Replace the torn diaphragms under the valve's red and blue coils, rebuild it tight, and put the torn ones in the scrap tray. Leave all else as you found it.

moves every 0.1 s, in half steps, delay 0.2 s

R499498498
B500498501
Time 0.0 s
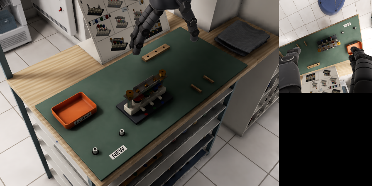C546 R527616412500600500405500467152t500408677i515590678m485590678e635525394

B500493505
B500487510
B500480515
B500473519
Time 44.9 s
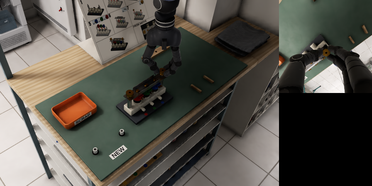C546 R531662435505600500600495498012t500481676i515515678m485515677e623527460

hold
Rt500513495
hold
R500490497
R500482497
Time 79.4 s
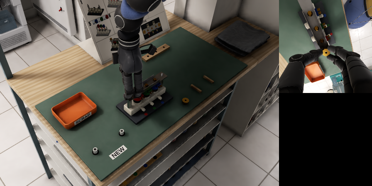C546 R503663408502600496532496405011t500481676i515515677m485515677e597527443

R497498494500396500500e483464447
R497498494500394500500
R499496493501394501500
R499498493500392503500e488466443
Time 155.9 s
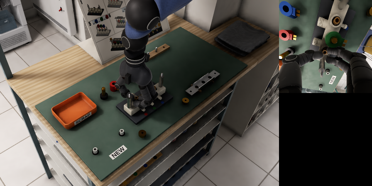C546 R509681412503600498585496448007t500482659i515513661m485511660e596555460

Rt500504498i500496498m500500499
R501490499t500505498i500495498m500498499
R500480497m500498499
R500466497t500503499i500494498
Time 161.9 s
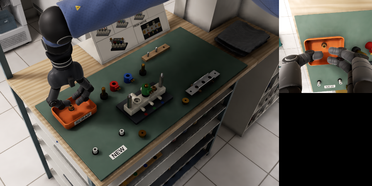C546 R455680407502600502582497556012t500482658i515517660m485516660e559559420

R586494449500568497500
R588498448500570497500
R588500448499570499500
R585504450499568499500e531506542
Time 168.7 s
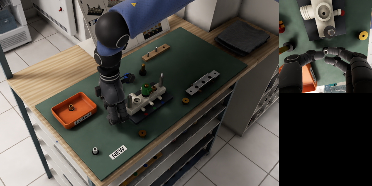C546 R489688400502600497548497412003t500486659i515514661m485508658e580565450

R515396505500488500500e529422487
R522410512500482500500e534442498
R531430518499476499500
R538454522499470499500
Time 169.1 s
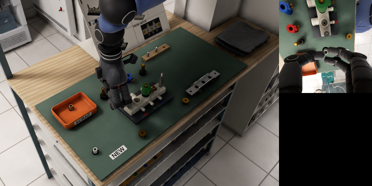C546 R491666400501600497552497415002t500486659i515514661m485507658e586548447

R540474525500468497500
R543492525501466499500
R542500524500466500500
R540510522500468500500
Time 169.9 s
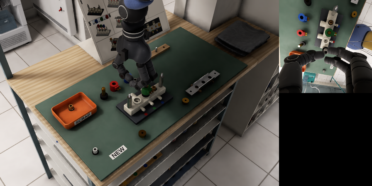C546 R507658411503600498583497445002t500486659i515514661m485507658e601537454

hold
R500498497501498501500
hold
hold
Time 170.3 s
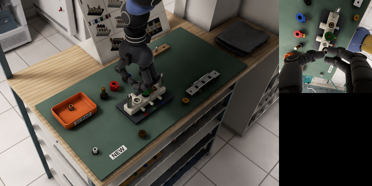C546 R509662412504600498585496447002t500486659i515514661m485507658e601539455

R500510497
R500526494
R500550494
R500566497
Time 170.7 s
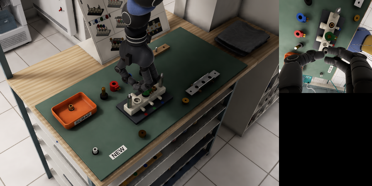C546 R509662412503600498586497448002t500486659i515514661m485507658e601539455

R499562499
R500544497e489528505
R502520496
hold
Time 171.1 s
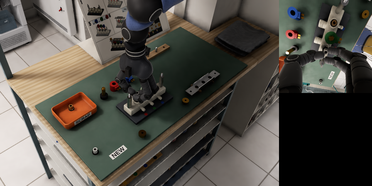C546 R508675412503600498586496448002t500486659i515514661m485507658e597547457

R500496497
hold
hold
hold
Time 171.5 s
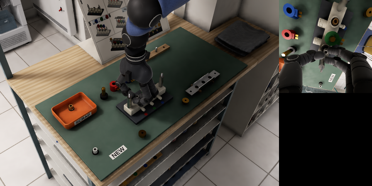C546 R509678411503600498586497448002t500486659i515514661m485507658e597548457

R500500500
R500508500
R500516497
R500512497
hold
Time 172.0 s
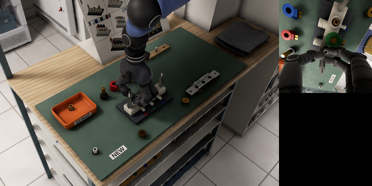C546 R509680412503600498585497448002t500486659i515514661m485507658e597549458

hold
hold
R500496497t500502499i500497499
Rt500499500i500499500
R500496497t500498500i500502500m500502500
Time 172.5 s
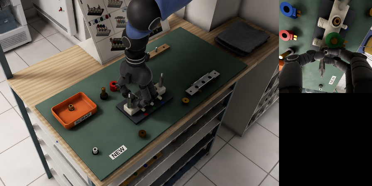C546 R509681412503600498586497448002t500486659i515514661m485507658e596550458

Rt500497500i500503500m500503500
Rt500496500i500504500m500504500
Rt500498500i500502500m500506501
R500494497m500506502
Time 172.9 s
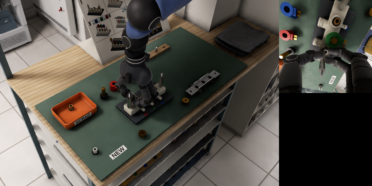C546 R509681412503600498585497448007t500483659i515516661m485509658e596550458

R500480497i500499500
R500464497i500499499m500503501
R500448497
R502438496
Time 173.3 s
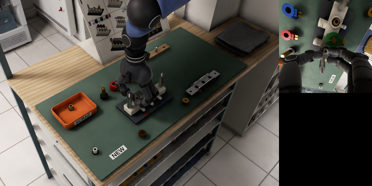C546 R508678412503600498585497448012t500482659i515517661m485515659e597549458

R502436496e513464491
R503438500e514464489
R517452512500496500500
R534464531500492500500
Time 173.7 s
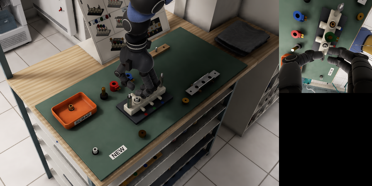C546 R509666412503600498585497448012t500482659i515517660m485516660e600542456

R556482551499486499500
R567496560499482499500
R558512550501486499500e551502531
R537520531501490499500e526506519
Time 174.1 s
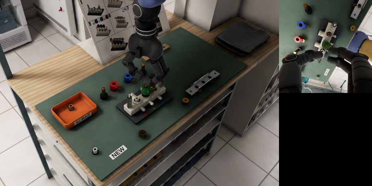C546 R517660420503600498589497455012t500482659i515517660m485516660e609537460

R514514509e507506507
R503504500
hold
hold
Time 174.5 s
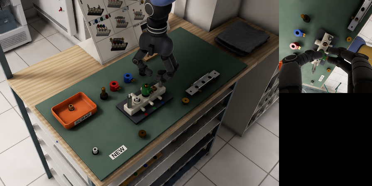C546 R524663426503600499592497460012t500482659i515517660m485516660e617537464

hold
hold
R500510497
R500524497
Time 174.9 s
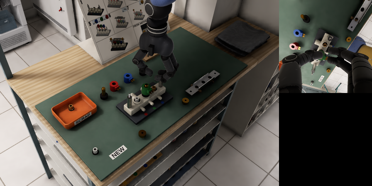C546 R524663426503600499592497460012t500482659i515517660m485516660e617537464

R500546497
R500560497
R500562497
R500552497
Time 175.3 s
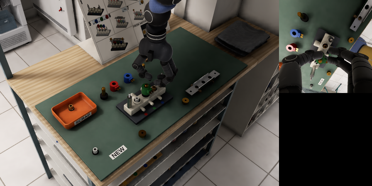C546 R524671426503600499592496460012t500482659i515517660m485516660e616541465

R500534497e490522507
R503520497e494510503
R501508499e497508503
hold
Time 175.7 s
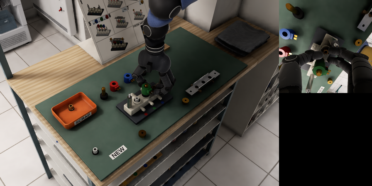C546 R524681426503600499592496460012t500482659i515517660m485516660e612548467

hold
R500500497
R500496497t500503501i500496500m500496500
Rt500504501
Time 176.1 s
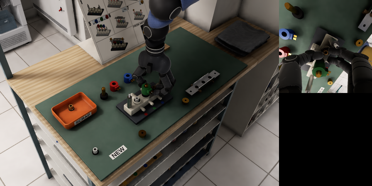C546 R524681426503600499592497460011t500483658i515516660m485516660e612548467

Ri500495500m500496500
Rt500498500i500501500m500495500
Rt500498500
Rm500495500
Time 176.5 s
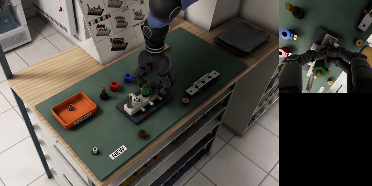C546 R524681426503600499592497460005t500485659i515514661m485512660e612548467

Rt500502500i500498500m500501500
R500496497t500504499i500496499m500500499
R500490497t500505498i500494498m500499498
R500480497
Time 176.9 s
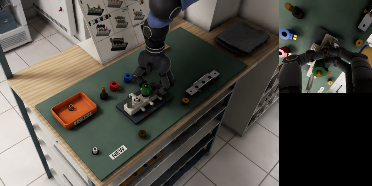C546 R524681426503600499592497460005t500484658i515515660m485509660e612548467

R501468499t500504498m500498499
R501458499
R502446496i500494498
R499436496t500504498
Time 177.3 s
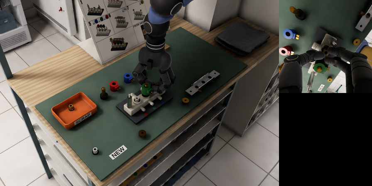C546 R524677426503600499592497460003t500486658i515514660m485507658e613546467

R499434496e513464488
R496438496500498500500e510466485
R476454489500490500500
R454472483500478500500
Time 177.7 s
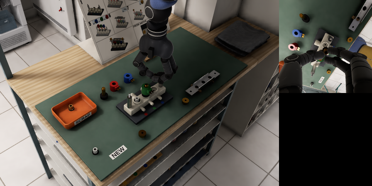C546 R524664426503600499592497460002t500486658i515514661m485507658e617539465

R424484472500466497500
R405488466501458499500
R398494461500454500500e410494431
R399494463501452501500
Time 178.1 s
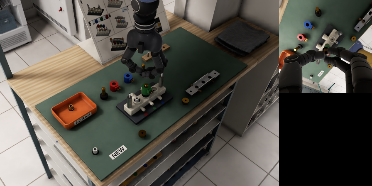C546 R515659423503600499597496474002t500486658i515514661m485507658e610535458

R399494463501452501500
R399498463500452503500
R398504464500452503500
R398510464500452503500
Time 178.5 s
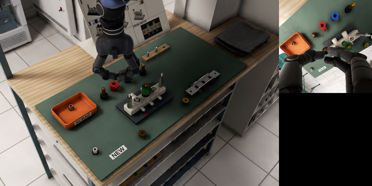C546 R490658415505600500599495513002t500486658i515514661m485507658e591533442

R399522463501454501500
R403536464501454501500
R420556471501462501500
R437570477501470504500e440584474
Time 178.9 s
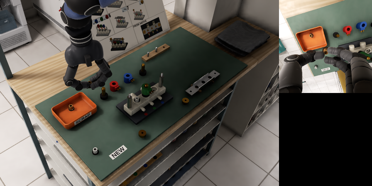C546 R469662408505600501589495546002t500486658i515514661m485507658e573537424

R464568488501482504500e459590506
R486554497500492503500e478566515
R499528499
R503508497i500493496m500499500
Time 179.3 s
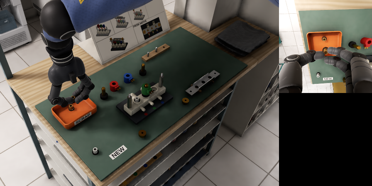C546 R457674404504600502579496562002t500486658i515514661m485507658e561551416

hold
hold
R501510499
R503524497
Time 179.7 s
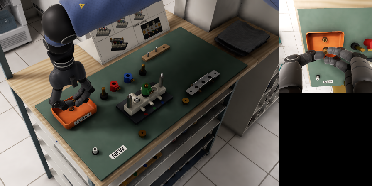C546 R457678404503600502578496563002t500486658i515514661m485506658e560554418

R503542497
R503552497
R503546497
R501526499
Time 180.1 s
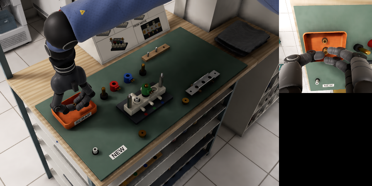C546 R457684404503600502578497562002t500486658i515514661m485506658e559557418

R500510497
hold
hold
hold
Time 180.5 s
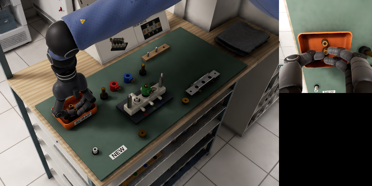C546 R457690404503600502578497562002t500486658i515514661m485506658e558562419

R501498499t500502499i500496498
R501496499t500500501i500499500
Rt500498500i500502500m500502500
Rt500497500i500503500m500503500
